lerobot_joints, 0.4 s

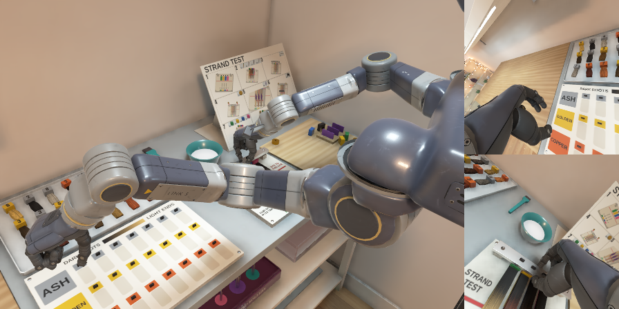R joints 23 84 -105 84 47 -62 78, 583 -65 52, 1 -1 -100, 100 -1 1, 8, tips 17 29 124, 17 61 125, 7 45 63, -10 43 56, -22 42 50. L joints 1 64 61 96 -42 -88 -33, 455 526 171, 0 0 -100, -71 -70 0, 34, tips 15 -23 124, 24 -71 125, 6 -71 125, -10 -40 66, -22 -39 60. Torso joints 545. Base. Camera -43 627 692, 58 -59 -56, -70 -72 3
{"right_j1.pos": 22.6, "right_j2.pos": 83.8, "right_j3.pos": -105.0, "right_j4.pos": 83.6, "right_j5.pos": 46.7, "right_j6.pos": -61.9, "right_j7.pos": 77.6, "right_grip.pos": 9, "right_thumb_x.pos": 16.7, "right_thumb_y.pos": 29.3, "right_thumb_z.pos": 124.2, "right_index_x.pos": 16.9, "right_index_y.pos": 60.6, "right_index_z.pos": 125.1, "right_middle_x.pos": 6.6, "right_middle_y.pos": 44.8, "right_middle_z.pos": 62.8, "right_ring_x.pos": -10.1, "right_ring_y.pos": 42.7, "right_ring_z.pos": 55.5, "right_little_x.pos": -21.9, "right_little_y.pos": 41.9, "right_little_z.pos": 50.5, "left_j1.pos": 1.1, "left_j2.pos": 64.3, "left_j3.pos": 60.6, "left_j4.pos": 95.7, "left_j5.pos": -41.6, "left_j6.pos": -88.4, "left_j7.pos": -32.7, "left_grip.pos": 35, "left_thumb_x.pos": 15.2, "left_thumb_y.pos": -22.6, "left_thumb_z.pos": 124.2, "left_index_x.pos": 23.6, "left_index_y.pos": -71.1, "left_index_z.pos": 125.5, "left_middle_x.pos": 6.0, "left_middle_y.pos": -71.4, "left_middle_z.pos": 125.2, "left_ring_x.pos": -9.8, "left_ring_y.pos": -40.1, "left_ring_z.pos": 66.1, "left_little_x.pos": -21.7, "left_little_y.pos": -39.3, "left_little_z.pos": 59.9, "t1.pos": 545.4, "forward.pos": 0.0, "left.pos": 0.0, "turn_left.pos": 0.0}

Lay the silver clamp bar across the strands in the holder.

{"right_j1.pos": 22.5, "right_j2.pos": 82.9, "right_j3.pos": -105.4, "right_j4.pos": 83.2, "right_j5.pos": 45.8, "right_j6.pos": -61.4, "right_j7.pos": 77.9, "right_grip.pos": 0, "right_thumb_x.pos": 17.6, "right_thumb_y.pos": 39.2, "right_thumb_z.pos": 121.5, "right_index_x.pos": 16.9, "right_index_y.pos": 52.1, "right_index_z.pos": 122.8, "right_middle_x.pos": 6.6, "right_middle_y.pos": 44.8, "right_middle_z.pos": 62.7, "right_ring_x.pos": -10.3, "right_ring_y.pos": 42.9, "right_ring_z.pos": 55.2, "right_little_x.pos": -21.5, "right_little_y.pos": 41.9, "right_little_z.pos": 50.5, "left_j1.pos": 1.1, "left_j2.pos": 64.3, "left_j3.pos": 60.7, "left_j4.pos": 95.7, "left_j5.pos": -41.6, "left_j6.pos": -88.4, "left_j7.pos": -32.7, "left_grip.pos": 35, "left_thumb_x.pos": 15.4, "left_thumb_y.pos": -22.5, "left_thumb_z.pos": 124.2, "left_index_x.pos": 23.6, "left_index_y.pos": -71.3, "left_index_z.pos": 125.5, "left_middle_x.pos": 6.0, "left_middle_y.pos": -71.6, "left_middle_z.pos": 125.3, "left_ring_x.pos": -9.8, "left_ring_y.pos": -40.2, "left_ring_z.pos": 66.0, "left_little_x.pos": -21.0, "left_little_y.pos": -39.3, "left_little_z.pos": 59.7, "t1.pos": 545.4, "forward.pos": -0.1, "left.pos": 0.0, "turn_left.pos": 0.0}
